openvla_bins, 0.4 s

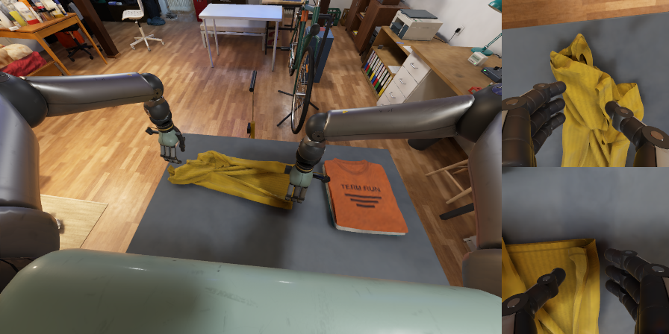R 173 95 686, -3 65 76, -25 73 -64, 50, tips 0 -35 145, 23 32 147, 0 33 147, -23 33 147. L -322 -57 761, -2 62 79, 27 -76 60, 50, tips 0 34 145, 23 -33 147, 0 -33 146, -23 -33 147. Base. Head 5 55. Camera 735, 0 -57 -82

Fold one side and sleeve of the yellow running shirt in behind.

135 127 112 145 132 125 102 128 128 128 128 128 128 128 128 128 128 128 128 107 135 111 139 131 127 103 128 128 128 128 128 128 128 128 128 128 128 128 128 128 128 128 128
